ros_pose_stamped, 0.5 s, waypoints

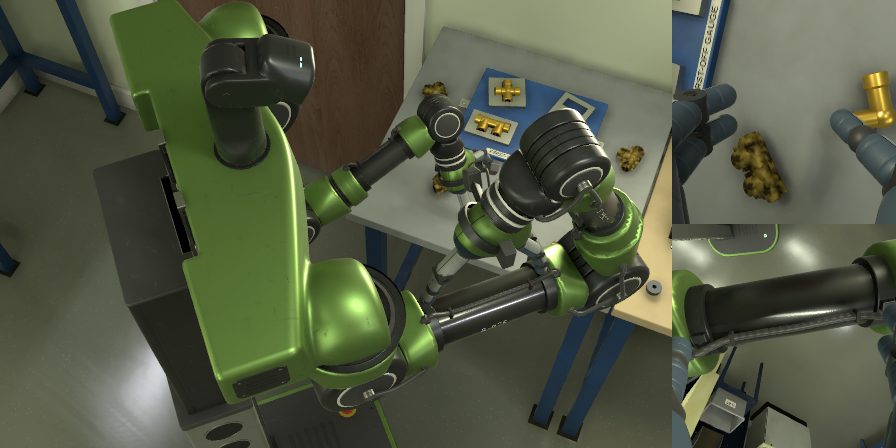R 270 -206 1519, 0 0 -100, 100 0 0, 126, tips 0 -75 146, 12 74 147, -12 74 147. L 512 237 965, 52 6 -85, -50 -79 -36, 64, tips 0 41 146, 12 -40 147, -12 -40 147. Base. Camera -28 -664 2531, 13 50 -85, 94 -33 -5
right_pose: {position: {x: 0.2700, y: -0.2065, z: 1.5193}, orientation: {x: -0.707, y: -0.707, z: 0.001, w: 0.000}}
right_gripper: {position: 0.1261}
right_thumb: {thumb_x: 0.0000, thumb_y: -0.0748, thumb_z: 0.1456}
right_index: {index_x: 0.0115, index_y: 0.0736, index_z: 0.1467}
right_middle: {middle_x: -0.0115, middle_y: 0.0736, middle_z: 0.1467}
left_pose: {position: {x: 0.5122, y: 0.2371, z: 0.9646}, orientation: {x: -0.914, y: 0.302, z: -0.247, w: 0.114}}
left_gripper: {position: 0.0641}
left_thumb: {thumb_x: 0.0000, thumb_y: 0.0412, thumb_z: 0.1456}
left_index: {index_x: 0.0115, index_y: -0.0400, index_z: 0.1465}
left_middle: {middle_x: -0.0115, middle_y: -0.0401, middle_z: 0.1465}
base: {forward: 0.0000, left: 0.0000, turn_left: 0.000}

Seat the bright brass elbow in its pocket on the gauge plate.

right_pose: {position: {x: 0.2704, y: -0.2066, z: 1.5192}, orientation: {x: -0.707, y: -0.707, z: 0.000, w: 0.000}}
left_pose: {position: {x: 0.4810, y: 0.1851, z: 0.9421}, orientation: {x: -0.991, y: 0.128, z: -0.021, w: 0.021}}
left_gripper: {position: 0.0644}
left_thumb: {thumb_x: 0.0000, thumb_y: 0.0416, thumb_z: 0.1453}
left_index: {index_x: 0.0115, index_y: -0.0403, index_z: 0.1465}
left_middle: {middle_x: -0.0115, middle_y: -0.0402, middle_z: 0.1458}
base: {forward: 0.0002, left: 0.0000, turn_left: -0.001}
